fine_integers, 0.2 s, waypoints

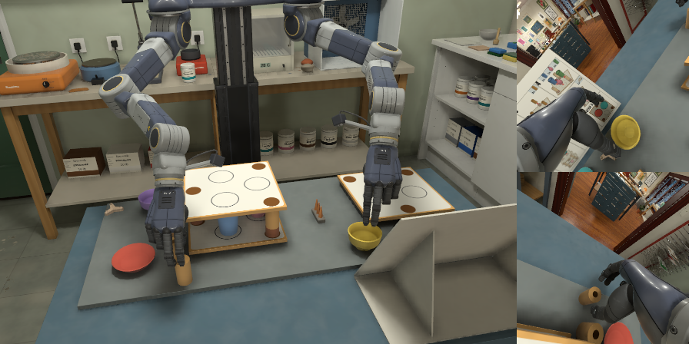R 710 -230 98, 0 0 -100, 98 -17 0, 49, tips 15 15 124, 24 79 125, 6 79 126, -10 40 66, -21 39 60. L 698 199 138, 0 0 -100, -91 40 0, 95, tips 15 8 124, 23 -102 126, 7 -102 125, -10 -40 66, -22 -39 59. Base. Camera 1399 -163 649, -87 14 -48, 17 98 -3
70993,-23025,9786,24065,20194,-20,4891,1478,1507,12419,2352,7899,12537,602,7897,12562,-999,4011,6602,-2128,3932,5977,69813,19949,13788,17147,-26305,-11,9462,1541,791,12435,2343,-10175,12565,666,-10166,12531,-973,-3997,6591,-2166,-3898,5904,0,0,0

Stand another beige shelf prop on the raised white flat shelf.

70995,-22974,9200,24063,20195,-24,4817,1464,1509,12410,2350,7916,12539,599,7914,12566,-1002,4009,6604,-2088,3941,5894,69813,19972,13787,16982,-26401,12,9420,1545,796,12454,2340,-10115,12490,659,-10163,12554,-978,-3986,6564,-2121,-3919,5878,1,45,3
